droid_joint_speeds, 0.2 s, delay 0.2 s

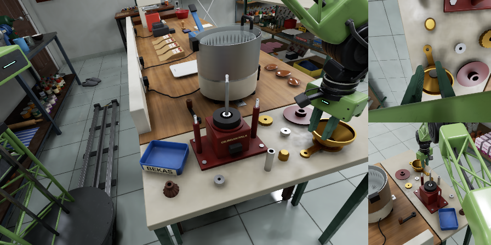R joints 5 73 60 0 47 -30, 1095 -96 67, -1 0 -100, -42 91 0, 27. Torso joints 875. Base. Camera 788 -480 461, -8 78 -62, 99 0 -13

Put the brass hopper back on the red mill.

[0.00, 0.07, -0.03, 0.02, -0.05, -0.04, 0.74, -0.001, 0.000, 0.000, 0.00]
